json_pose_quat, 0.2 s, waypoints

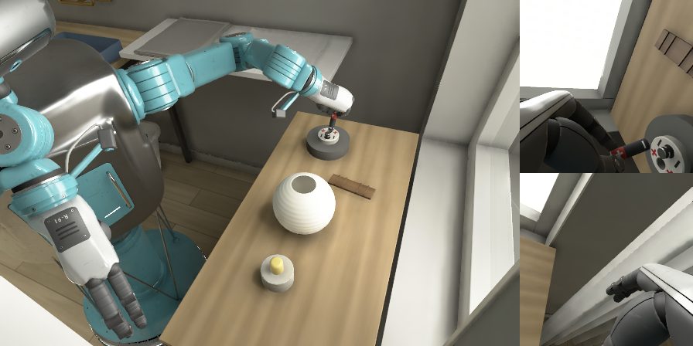R 506 49 235, 0 0 -100, 100 0 0, 96, tips 15 -12 123, 21 106 124, 4 106 125. L 286 618 125, -39 44 -81, -78 -63 4, 2, tips 15 -33 124, 16 -55 126, 6 -45 63. Base. Camera 798 122 640, -62 32 -71, 53 84 -9
{"right": {"position": [0.506, 0.049, 0.235], "rotation": [0.001, -0.708, -0.707, 0.000], "gripper": 0.096, "thumb": [0.015, -0.012, 0.123], "index": [0.021, 0.106, 0.124], "middle": [0.004, 0.106, 0.125]}, "left": {"position": [0.286, 0.618, 0.125], "rotation": [0.117, -0.856, 0.416, 0.284], "gripper": 0.002, "thumb": [0.015, -0.033, 0.124], "index": [0.016, -0.055, 0.126], "middle": [0.006, -0.045, 0.063]}, "base": [0.000, 0.000, 0.000]}

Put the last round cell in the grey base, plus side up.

{"left": {"position": [0.274, 0.623, 0.120], "rotation": [0.154, -0.837, 0.388, 0.355], "gripper": 0.000, "thumb": [0.016, -0.047, 0.120], "index": [0.018, -0.042, 0.121], "middle": [0.006, -0.045, 0.062]}}
